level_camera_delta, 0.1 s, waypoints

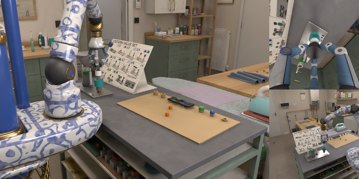R -205 321 1410, 0 100 1, -84 1 -55, 37, tips 0 -27 146, 24 13 146, -23 13 146. Base. Camera 503, 0 32 95, 100 0 0

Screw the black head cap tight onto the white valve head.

R500506499500501500485t500516494i481488490m520489490
